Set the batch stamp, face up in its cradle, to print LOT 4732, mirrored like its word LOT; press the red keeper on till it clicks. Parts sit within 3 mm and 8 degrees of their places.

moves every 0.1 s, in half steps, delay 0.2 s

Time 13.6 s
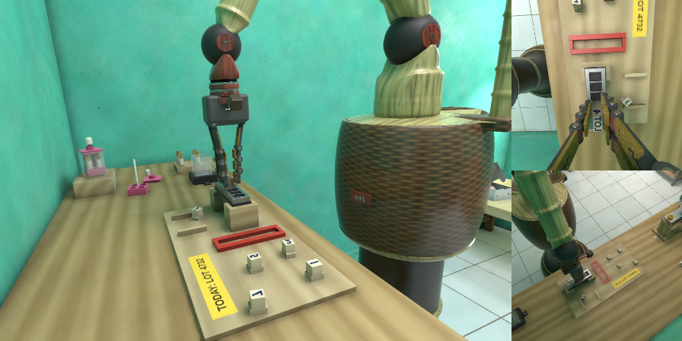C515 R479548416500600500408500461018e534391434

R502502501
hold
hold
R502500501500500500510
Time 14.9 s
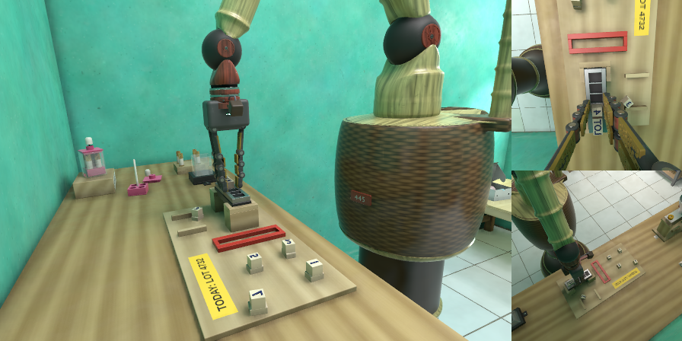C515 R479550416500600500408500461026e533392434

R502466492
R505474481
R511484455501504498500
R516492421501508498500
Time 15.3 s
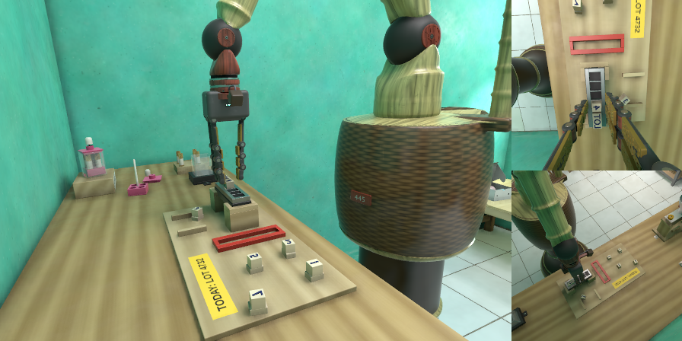C515 R479545416499600500408499461034e536389434

R521496398500508500500
R523498390500508500500
R523498390498510499500
R522498392498510499500
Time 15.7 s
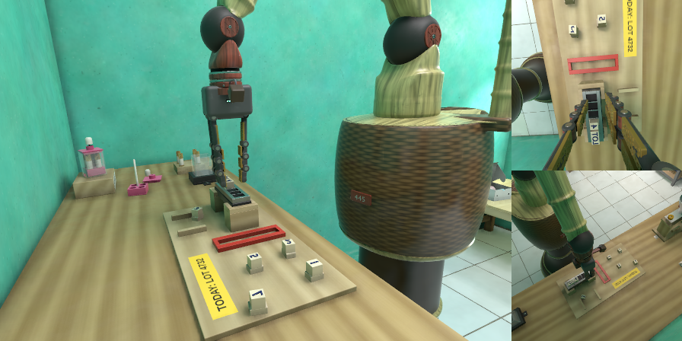C515 R481543404500600501406500465034e538389427

R522508392498508499500
R522522392498508499500
R521534390496510501500
R521540391496510501500
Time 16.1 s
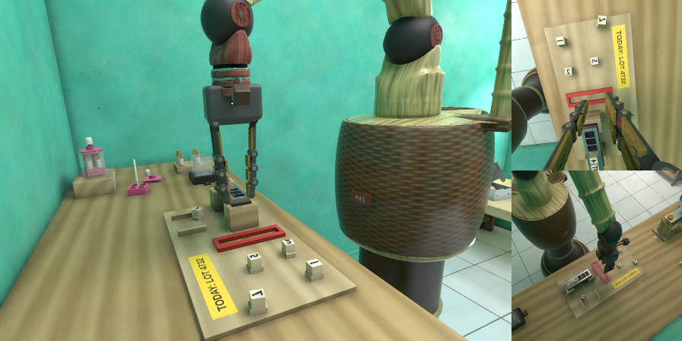C515 R487544377500600501404501472034e540393414

R520544393498510499500
R519544395498508499500
R518536414496508501500
R512522443496506501500
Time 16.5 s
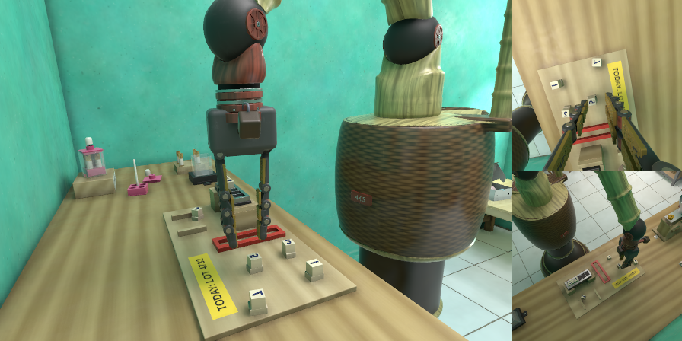C515 R491553353500600501402500479034e539402399

R506508473
R502500492
hold
hold
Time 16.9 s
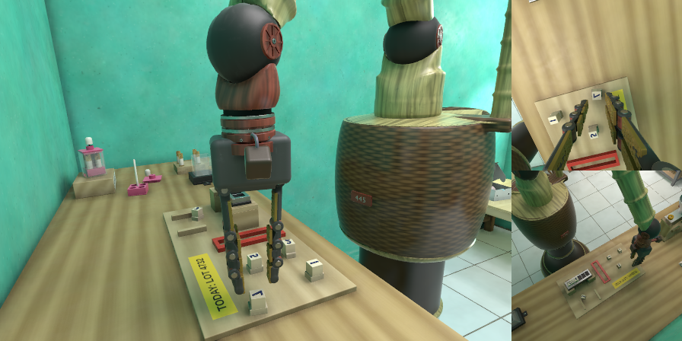C515 R493559339500600501401500483034e539409390

R499502502
R499508502
R501516504
R501522504
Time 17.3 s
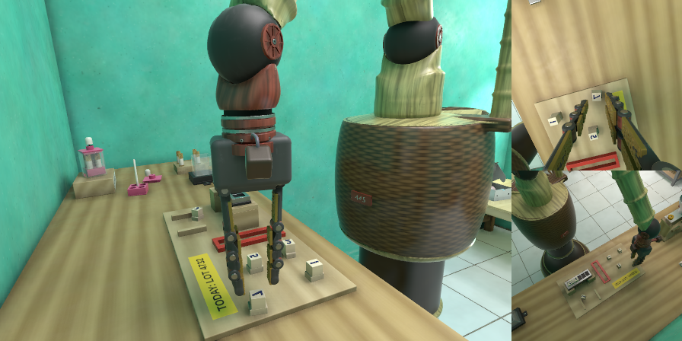C515 R493559338500600500401500483034e538410390

R501518504500498500500
R499510504
hold
R501498502
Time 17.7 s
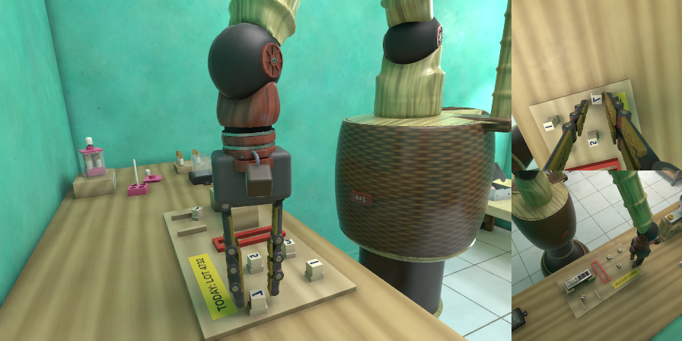C515 R493564339500600500402500482034e537412389

R501496502500500500466
R501496502
hold
hold
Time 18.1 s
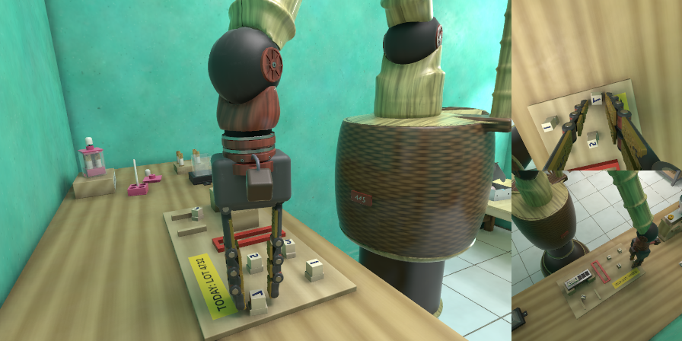C515 R493565339500600500402500482034e537413389

hold
hold
hold
hold
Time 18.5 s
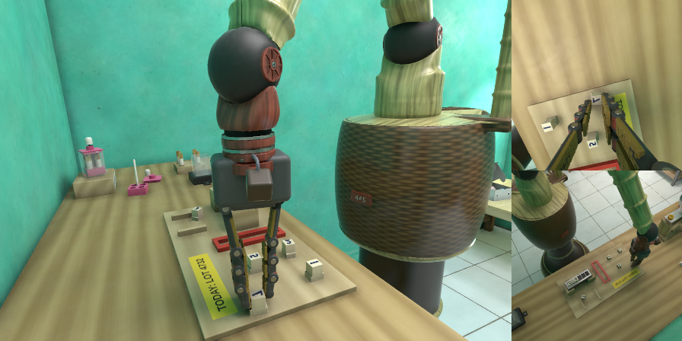C515 R493565339500600500402500482019e537413389

hold
hold
hold
hold
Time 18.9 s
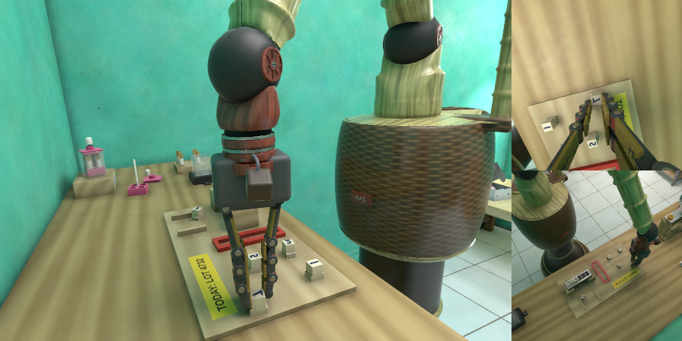C515 R493565339500600500402500482018e537413389

R499490510500490500500
R498482522500474500500
R494466544500446500500
R491454562500422500500
R488446571500410500500
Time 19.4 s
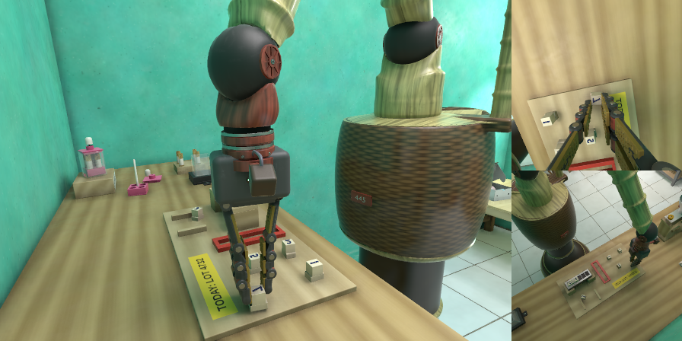C515 R493563341500600500404500473018e537411390

R489446574500406500500
R490448572502406501500
R490450572502406499500
R488454571502406499500
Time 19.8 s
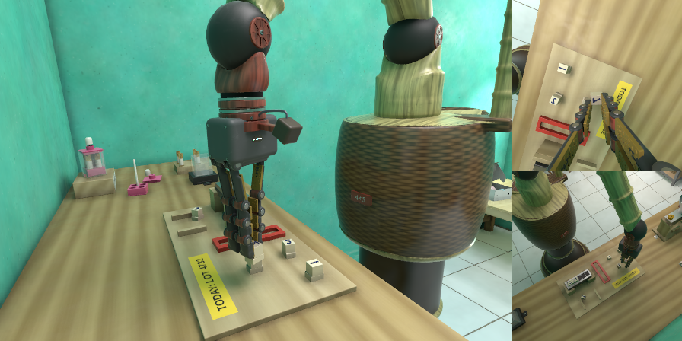C515 R491553355500600499438499421018e539401401

R487460573502404501500
R489476574502404501500
R489488574502406501500
R487496573502406501500
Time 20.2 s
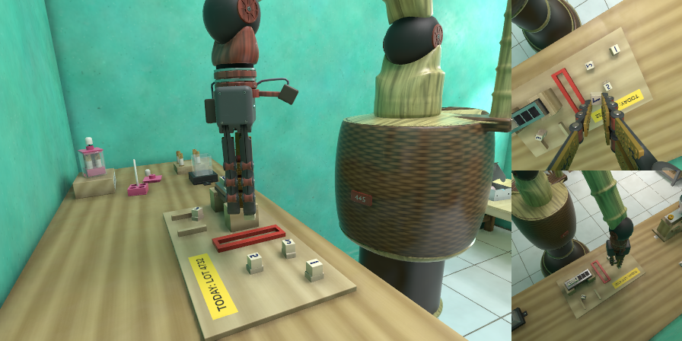C515 R488544370500600499504499400018e541393412

R488496571502404501500
R490498572502404501500
R489498574502406501500
R489498574501406502500
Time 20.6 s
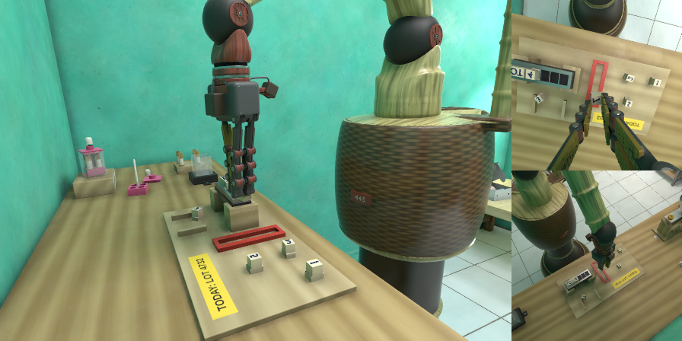C515 R486543385501600499568499427018e540391420

R488496571501406502500
R490496572502406501500
R491498568502412501500
R492498550502436501500
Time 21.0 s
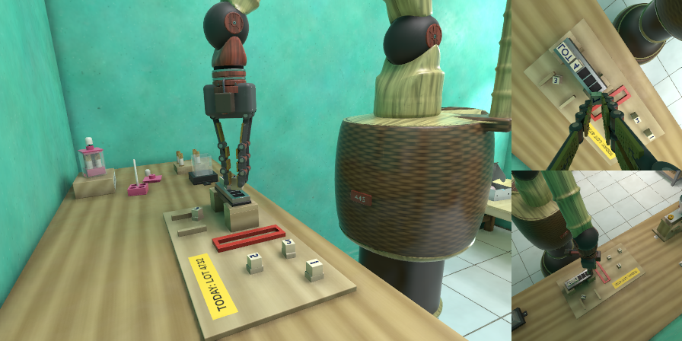C515 R483543400500600499599500488018e540389428

R496496528502460501500
R499496512502480501500
hold
hold
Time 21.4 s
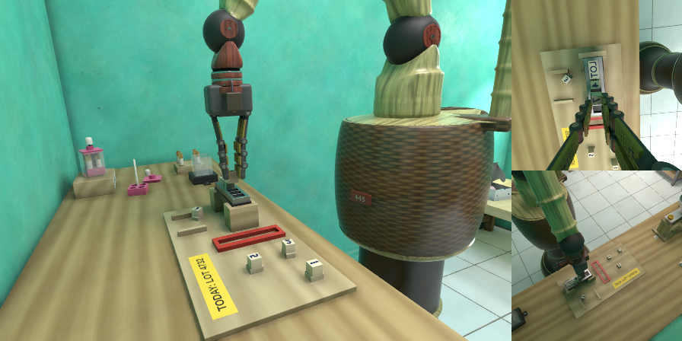C515 R481543411500600500593500536018e539388433

hold
hold
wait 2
R502500501
R502504501
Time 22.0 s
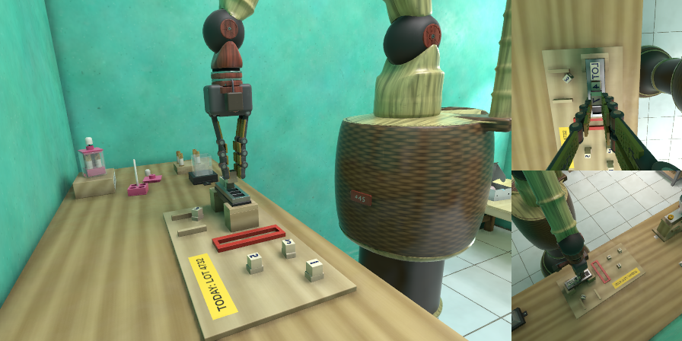C515 R481543411500600500592500539018e539388433

R502508501
R502508501e483506493
R502508501e483506493
R502510501e485508494
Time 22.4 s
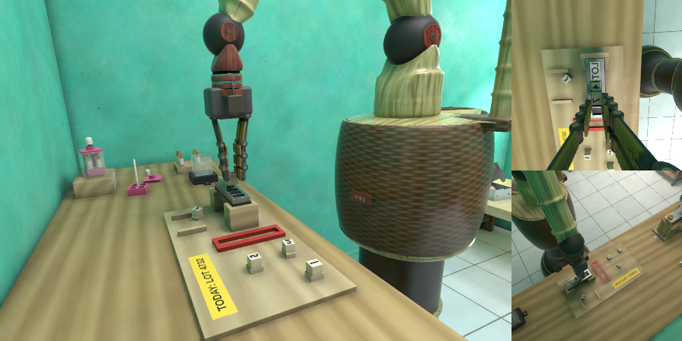C515 R481545411500600500592500539018e538389433

R503512503
R501508502
R502506501
R502508501
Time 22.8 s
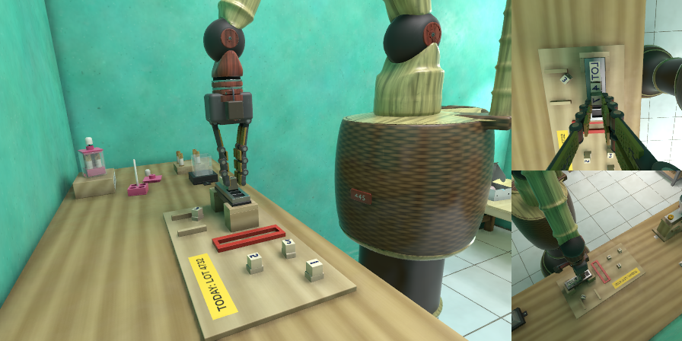C515 R481547411500600500592500539018e536390432

R502508501
R502508501
R502508501
hold
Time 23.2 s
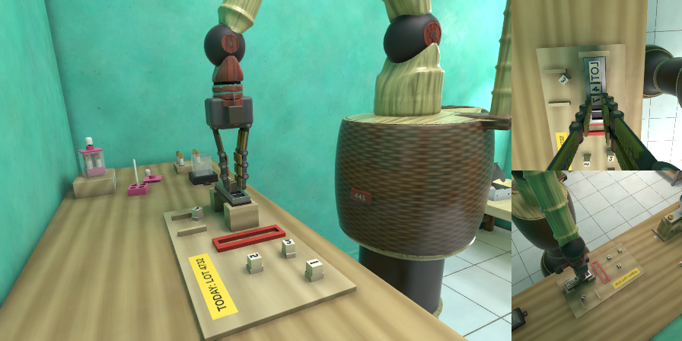C515 R482549411500600500592500539018e534391431

hold
R502498501
hold
hold
hold
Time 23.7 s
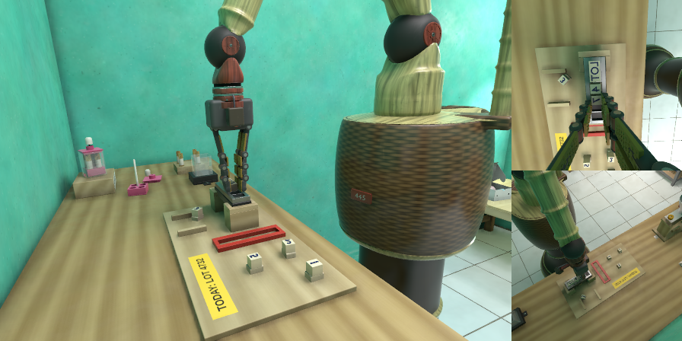C515 R482550411500600500592500539018e534392431

R502496501
hold
hold
hold
R502498501500500500510
R502498501500500500508
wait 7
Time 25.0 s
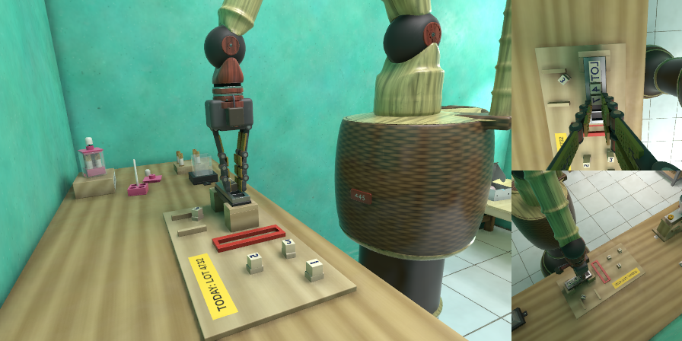C515 R482550411500600501592500539018e534392431

hold
R501494502500500500508
R501488502
R501478502
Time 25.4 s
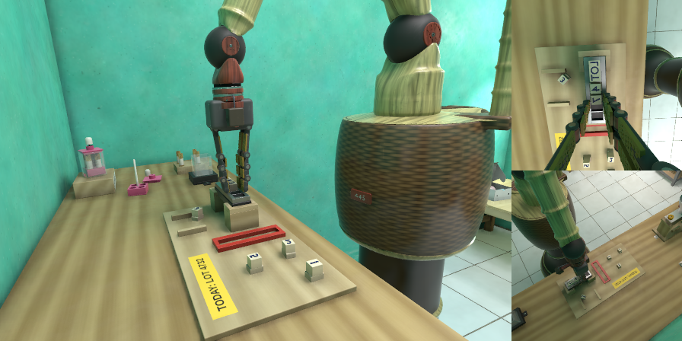C515 R482550411500600500592500539026e534392431

R499458502
R498442501499496502500
R479450502500474500500
R453474505500446500500
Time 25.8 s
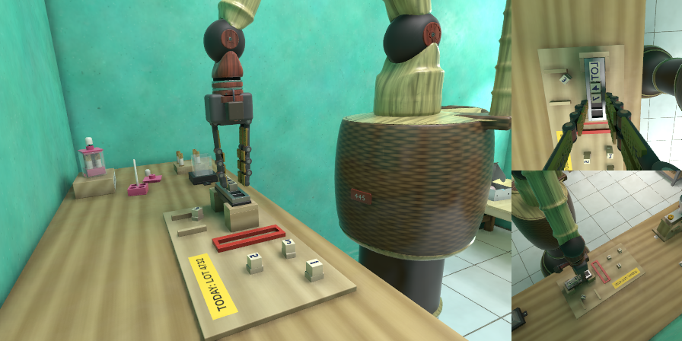C515 R481546411500600501592500539034e537389432

R427492506501424498500
R419502508501414498500
R434522506500430500500
R461546506499454502500
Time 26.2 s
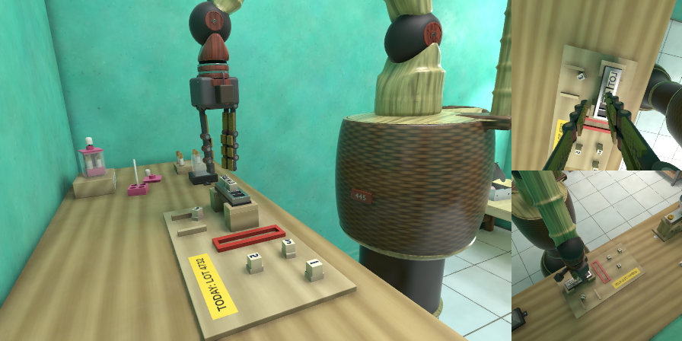C515 R472539412500600500573500568034e535389433

R486568504499478502500
R498578501
R504566501499500502500
R502540499
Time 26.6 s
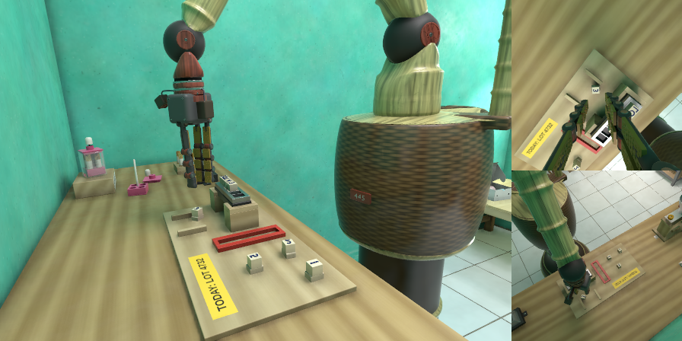C515 R461549413501600500542499591034e524397432

R504516499
hold
hold
R502496501
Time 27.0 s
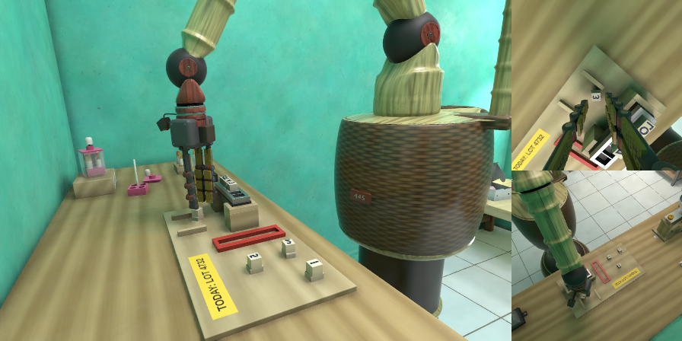C515 R462559413501600500542500591034e519404431

hold
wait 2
R502496499
hold
hold
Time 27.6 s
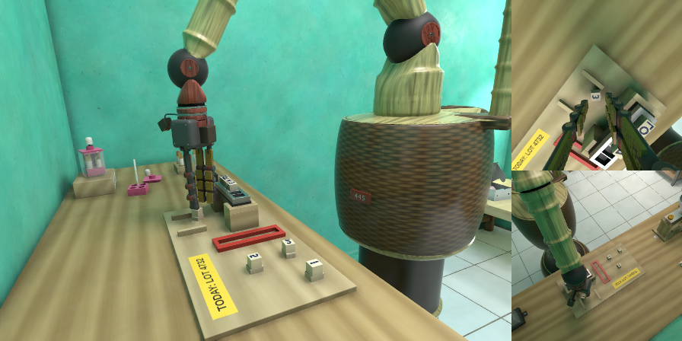C515 R462559413500600500542500591034e519404431

hold
R502502501
R502506501
R502516501500498500500
R500520500
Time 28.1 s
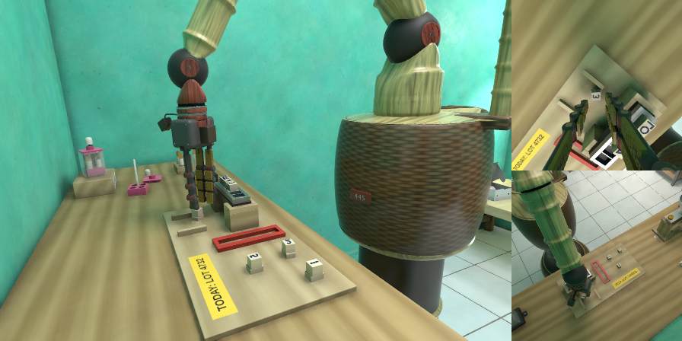C515 R462559413500600500543500591034e519404431

R502518499
R502510499
hold
hold
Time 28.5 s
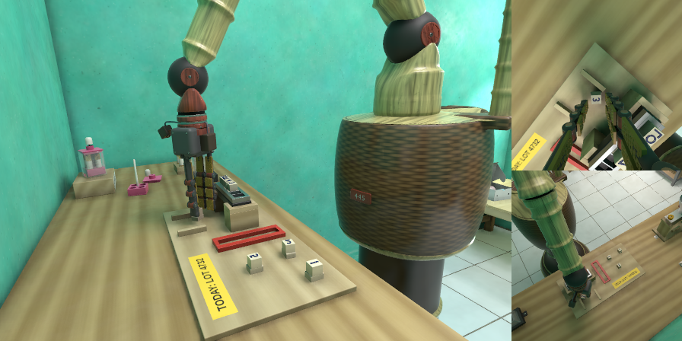C515 R462564412501600500542500591034e517407430

R502496501499500502466
hold
hold
hold
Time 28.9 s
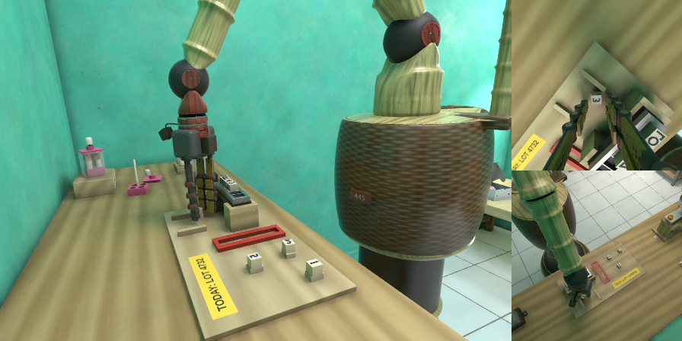C515 R462564412500600500542500591034e517407430

hold
hold
hold
hold
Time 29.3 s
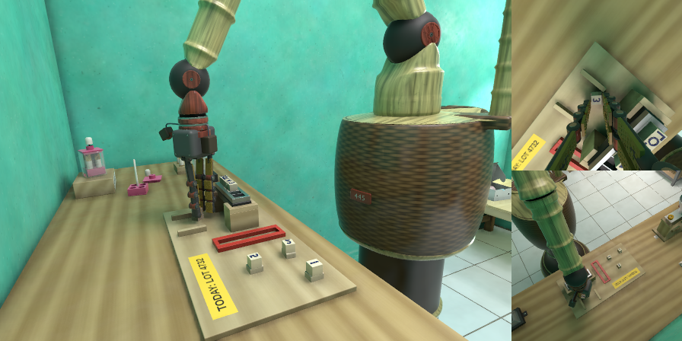C515 R462564412500600500542500591019e517407430

hold
hold
hold
hold
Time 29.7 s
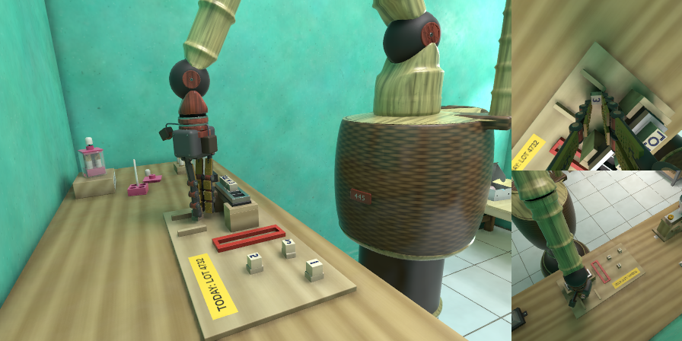C515 R462564412500600500542500591018e517407430

R502486501
R502472501
R504448501
R511426499501506498500
R527412493501526498500
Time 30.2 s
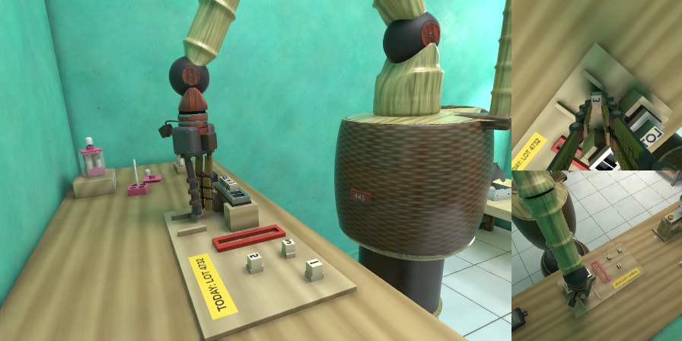C515 R462562412500600500542500591018e518405430

R549414487500548500500
R568430482500564500500
R577446478501572498500
R573474479501570498500
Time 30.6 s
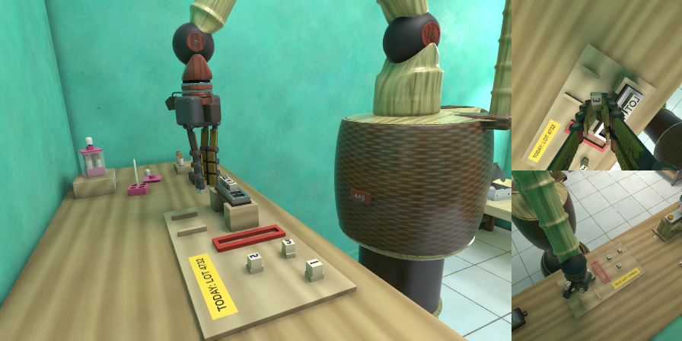C515 R467546411499600500558501582018e530393432

R561498484499560498500
R538516492499536498500
R513520498499514498500
R504514501
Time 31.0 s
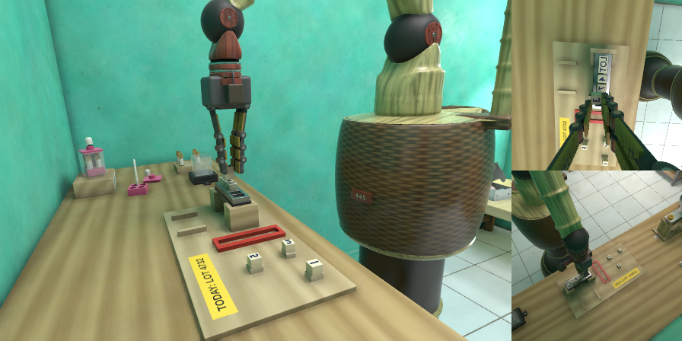C515 R482539407499600500590501544018e541386431

hold
hold
hold
hold
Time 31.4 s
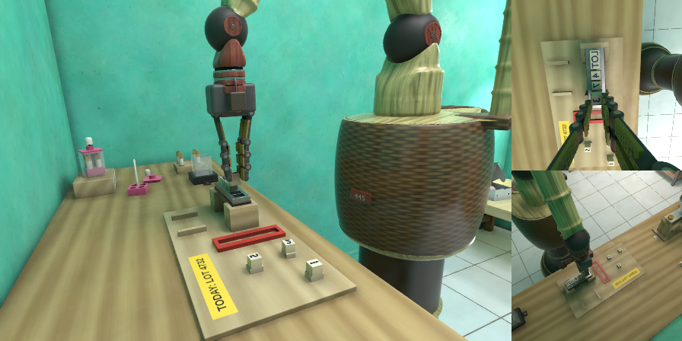C515 R483543406501600500592500538018e540388430

hold
hold
R502500501
R502504501
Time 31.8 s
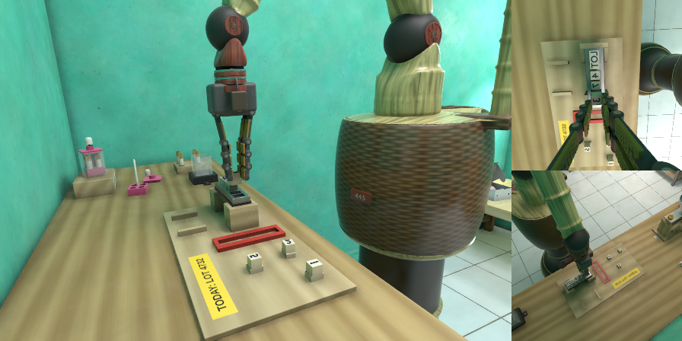C515 R484542406500600500592500539018e540388431

R501508502
R499510502
R500508500
R502508501
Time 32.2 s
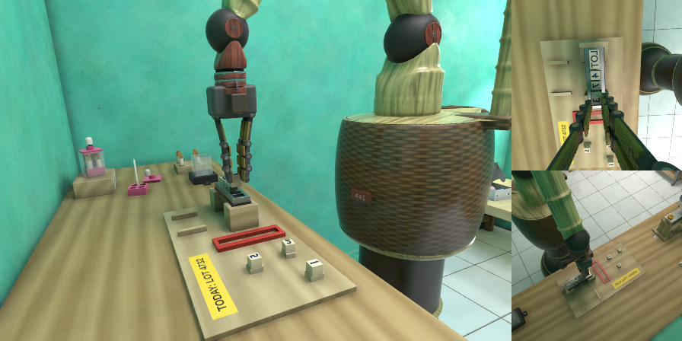C515 R484544406500600500592500539018e539388430

R501508502
R501508502
R502508501
R502508501
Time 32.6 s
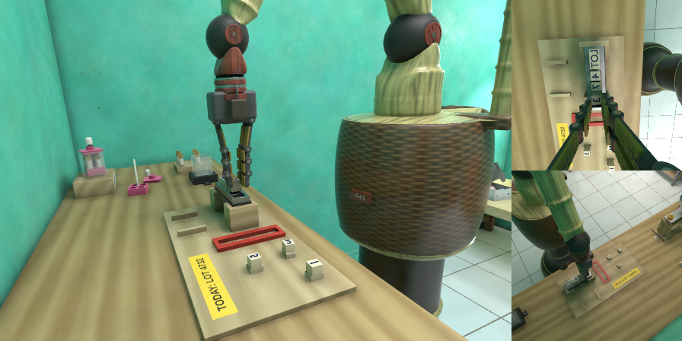C515 R484547406500600500592500539018e537390429

R502508501
R502510501
R500508500
R502504501
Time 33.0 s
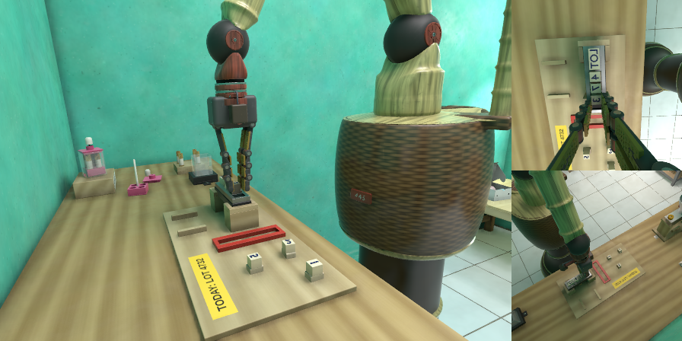C515 R484549406500600500592500539018e536391429

hold
hold
R502498501500500500500
hold
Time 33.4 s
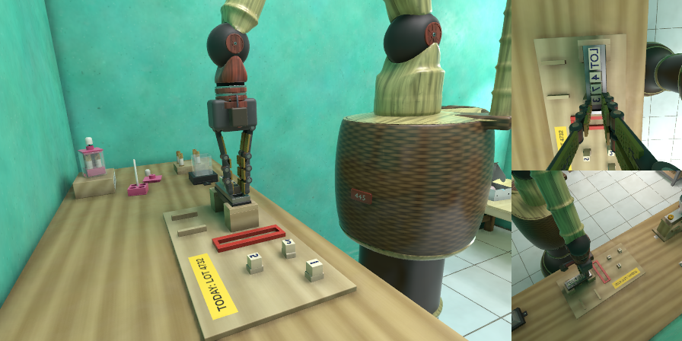C515 R483550406500600500592500539018e535392428

hold
hold
R502498501500500500510
R502498501500500500508
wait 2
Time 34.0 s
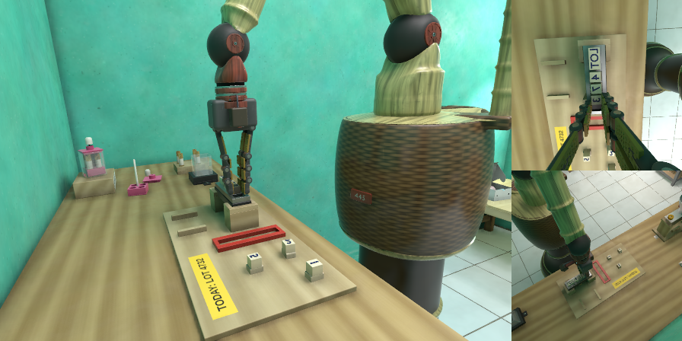C515 R483550406500600501592500538018e535392428

R501496502
hold
R501496502500500500508
R502492501
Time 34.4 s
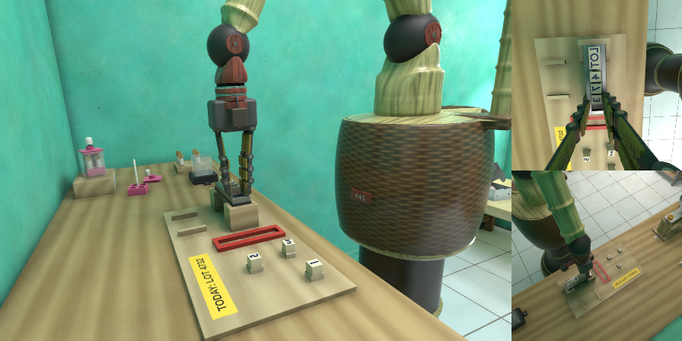C515 R483550406500600500592500538026e535392428

R502486501
R502472501498498499500
R505462495498492499500
R522468475499470502500
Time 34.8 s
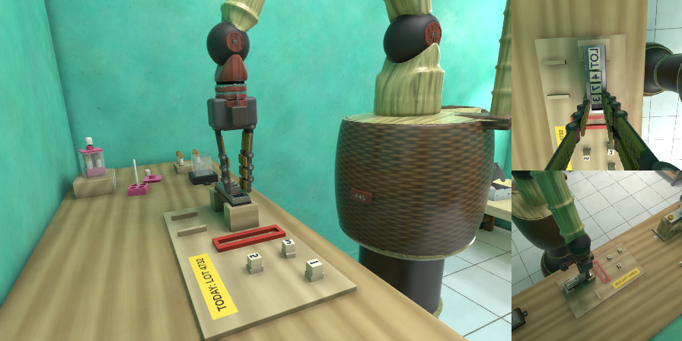C515 R484549406500600501592500538026e536391429

R541486451500444500500
R555504432500422500500
R560518421500408500500
R565534419500402500500
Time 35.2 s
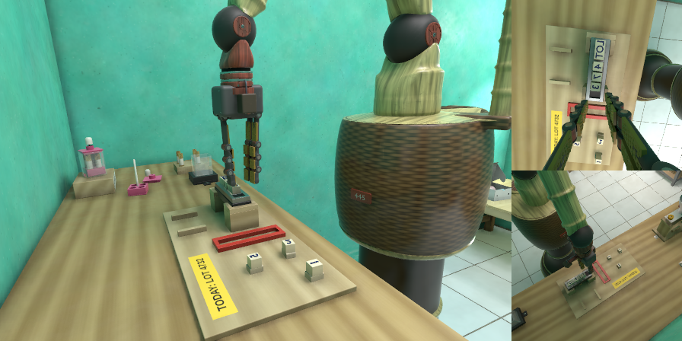C515 R488544401500600500581500558034e541388427

R565546419500402500500
R564550422498404499500
R558548427498412499500
R544534446498434499500
